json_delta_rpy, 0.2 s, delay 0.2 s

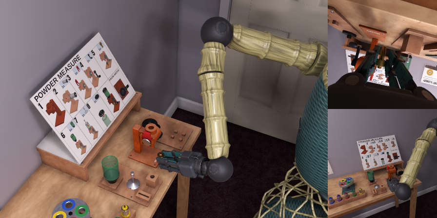R 657 220 76, 89 -26 -38, 29 96 1, 25. Base. Camera 415 1183 1320, 18 -69 -70, -97 -25 0

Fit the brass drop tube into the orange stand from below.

{"arm": {"position": {"x": 20.1, "y": -17.1, "z": -5.8}, "rotation": {"roll": 0.0, "pitch": -0.1, "yaw": -2.7}, "grip": 0.10}}
